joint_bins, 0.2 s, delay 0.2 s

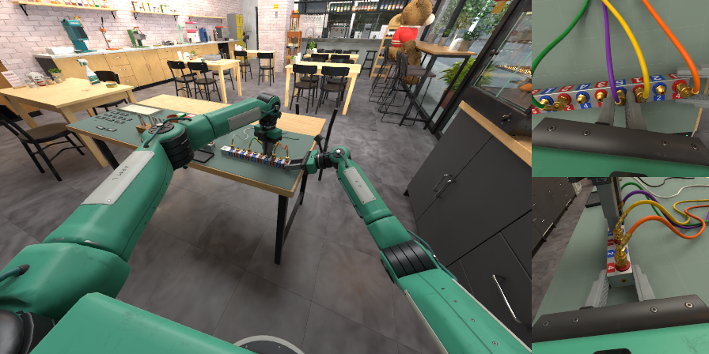R joints 57 4 -36 57 -91 65 -60, 767 90 20, 11 92 -38, 99 -12 -1, 35. L joints 92 19 -88 51 -90 93 6, 785 190 51, 0 0 -100, -42 -91 0, 15. Torso joints 472. Camera 139 23 470, 74 20 -64, 26 -97 0

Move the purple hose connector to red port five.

128 128 128 128 128 128 128 57 128 128 128 128 128 128 195 19 128
